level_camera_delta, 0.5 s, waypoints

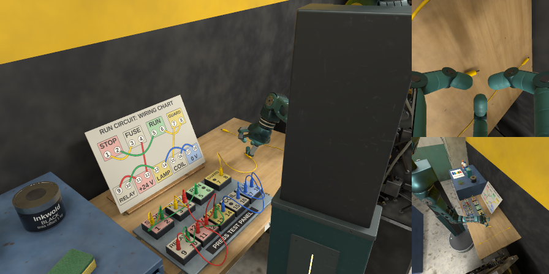R 144 672 1132, -35 77 54, 17 -52 84, 24, tips 0 -20 137, 17 10 137, -18 10 137. Base. Camera 757, -2 48 87, 100 4 0

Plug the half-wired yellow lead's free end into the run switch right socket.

R524518528469552513499t500500500i500500500m500499500
